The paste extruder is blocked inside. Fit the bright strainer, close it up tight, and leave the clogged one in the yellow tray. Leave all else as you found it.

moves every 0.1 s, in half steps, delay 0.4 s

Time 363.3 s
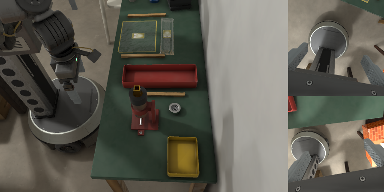C555 R440651366500600500505500400110e378572352 L419651477500600500505500400110e420571541

hold
B502500505
B508500519
R502500503 L501500502 B516501538
B523501554
L508502507 B527501561
R504500505 B528502563
B525501559
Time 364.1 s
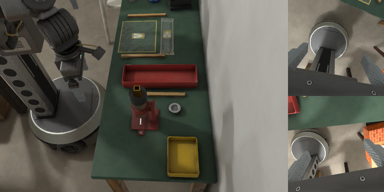C555 R448651371501600500511500401110e388572354 L422651481500600500511500401110e419571545

R497498500 B520501545
B512500527
hold
R494498492
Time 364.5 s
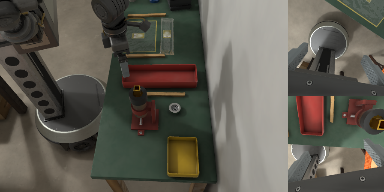C555 R476651392500600500527500404110e414572363 L431651497500600500526500404110e418571556

L496498495
hold
hold
hold
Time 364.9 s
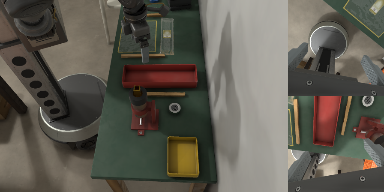C555 R485651401500600500533500406110e430572371 L434651503500600500533500406110e417571564

R498500501
hold
hold
hold
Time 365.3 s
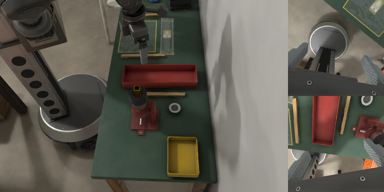C555 R485651401500600500533500406110e429572370 L434651503500600500533500405110e417571564

R499500488500500500470
R498500471
R494498444e477504483
R493498419e465496487
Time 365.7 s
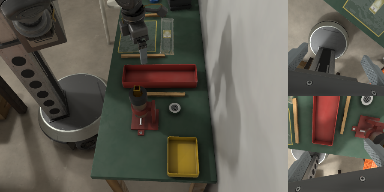C555 R485651401500600500533500406110e429572370 L434651503500600500533500405110e417571564

R493498402e462496484
R492496395
R492498398
R492500405e479500493
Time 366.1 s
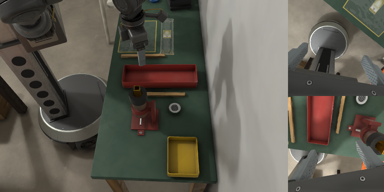C555 R484651394500600500533500406080e427573368 L434651503500600500533500405110e417571564

R495498428e486488508
R496496452e491486512
R498496478
hold
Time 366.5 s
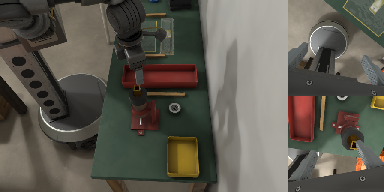C555 R483651374500600501533501406080e421574364 L434651503500600500533500405110e417570564

R500500497
hold
hold
R501508502500512500494
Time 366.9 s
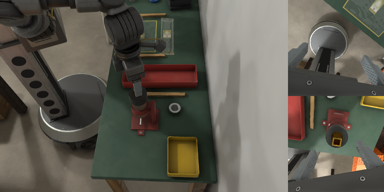C555 R482650365500600500533500406080e418572365 L434651503500600500533500405110e417570564

R504520502500528500500
R508542501500550500500
R510558500500570500500
R506566501500580500500e518538474
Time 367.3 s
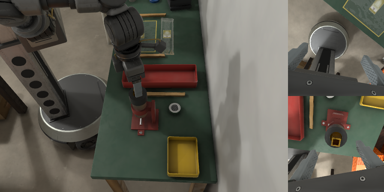C555 R482651365500600500531500405077e419572365 L434651503500600500533500405110e417570564

R503562500500580500500e514528482
R498548501500564500500e510522487
R498534501500544500471
R500518500500522500500
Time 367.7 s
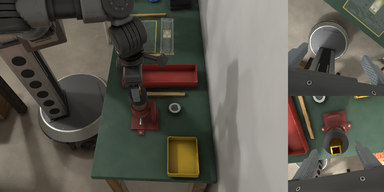C555 R484659365500600500496500400074e421577361 L434651503500600500533500405110e417570564

R500506500
R500500500500502500500
hold
hold
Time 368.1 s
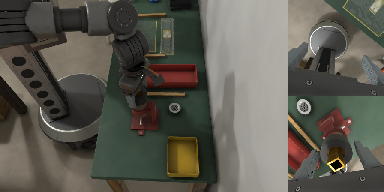C555 R484668365500600500458500409071e423582358 L434651503500600500533500405110e417571564

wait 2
R498500501500454500500
R498498501500406500500
R500498500500378500500
R500498500500376500500
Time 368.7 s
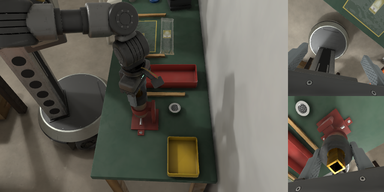C555 R484668365500600500457500410058e423583357 L434651503500600500533500405110e417571564

R500498500500376500500
R500498500500376500500e499474521
R500498500500376500500
R500498500500376500500
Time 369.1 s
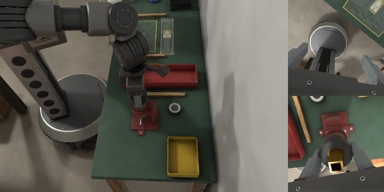C555 R484668365500600500525500403058e423580360 L434651503500600500533500405110e417571564

R500498500500376500500
R500498500500376500500e499494506
R500498500501378502500
R502498499501376502500e499504496
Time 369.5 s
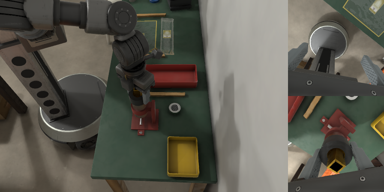C555 R484668365500600499589500454058e423576363 L434651503500600500533500405110e417571564

R502498499501376502500
R502498499500374500500e502498503
R502498499500376500500e500500500
R502498499500376500500
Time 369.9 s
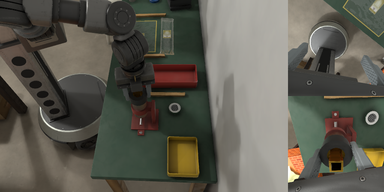C555 R484668366500600500594500534058e423575364 L434651503500600500533500405110e417571564

R502498499500376500500e500504497
R503498500500376500500
R503498500500376500500e500502497
R503498500500374500500e502500499
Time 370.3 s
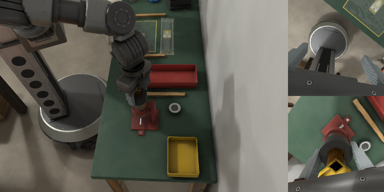C555 R483668365500600500537500593058e423575365 L434651503500600500533500405110e417571564

R503498500500374500500
R501498502500376500500e500502497
R501498502500376500500
R501498502500376500500e500502500
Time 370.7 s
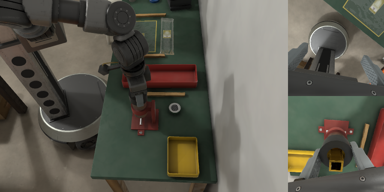C555 R483668365500600500455500589058e423575364 L434651503500600500533500405110e417570564

R501498502500376500500e501500502
R501498502500384500500
R501498502500422500500
R501498502500464500500
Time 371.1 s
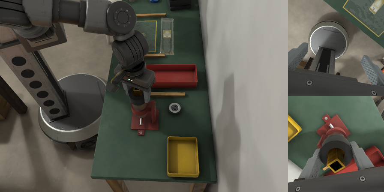C555 R484668365500600500407500537058e423575364 L434651502500600500533500405110e417570564

hold
hold
hold
R501498502500502500510
